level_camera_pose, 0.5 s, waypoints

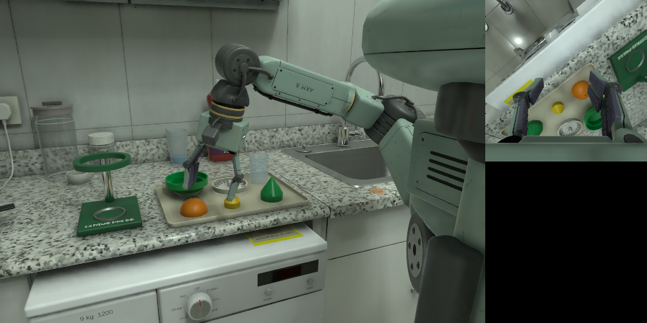R -67 240 649, -23 97 8, -94 -24 26, 78. Base. Camera 1241, 0 28 96, 100 1 0
R483560412477597508406476526078 B500500500

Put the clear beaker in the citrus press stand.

R493557429463589525440456567078
